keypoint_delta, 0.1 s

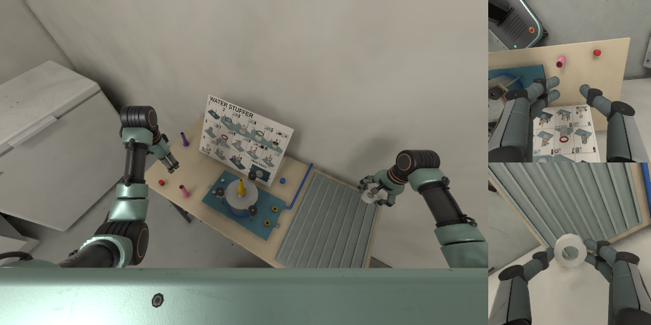R 476 693 295, 0 100 0, -52 0 86, 41, tips 0 -30 145, 12 29 147, -12 28 146. L -285 623 389, 0 100 0, -77 0 63, 30, tips 0 24 146, 12 -23 147, -12 -22 147. Base. Head 0 57. Camera 1654, 0 84 54, 100 0 0

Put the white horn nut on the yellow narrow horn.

R477453489499501519499501483t500516495i500486497m500488497 L500500500497500504504500498t500500500i500500499m500499500 B500500500
